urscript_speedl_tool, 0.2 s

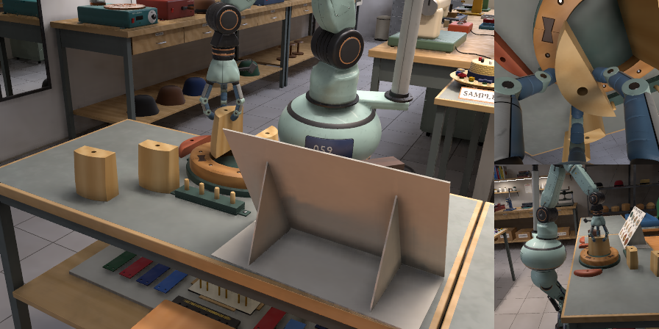R -56 426 1351, 0 100 1, 1 1 -100, 50, tips 0 -33 146, 27 15 149, -29 18 146. Base. Camera 591, 1 39 92, 100 -2 0

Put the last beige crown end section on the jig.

speedl(in_tool([-0.002, -0.002, 0.000, -0.02, 0.02, 0.02]), a=5)
rq_move(192)
set_thumb([0.000, 0.000, 0.000])
set_index([0.000, 0.000, 0.000])
set_middle([0.000, 0.000, 0.000])
set_base([0.000, 0.000, 0.00])
